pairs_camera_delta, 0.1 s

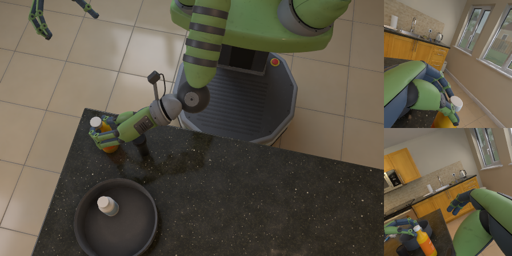R -312 -271 970, 46 87 18, -74 49 -47, 118, tips 15 -28 141, 23 110 144, 6 110 144. L -225 -11 942, -78 -4 63, 44 -75 49, 27, tips 15 -23 147, 23 -69 143, 6 -61 143. Camera 1033, -1 -37 -93

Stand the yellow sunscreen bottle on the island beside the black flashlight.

R: position x=+0 y=+0 z=+0 rotation rx=+0.0 ry=-0.1 rz=+0.0 | L: position x=+0 y=+0 z=+0 grip=+23 thumb thumb_x=+0 thumb_y=+15 thumb_z=-1 index index_x=+0 index_y=-11 index_z=+0 middle middle_x=+0 middle_y=-13 middle_z=+0
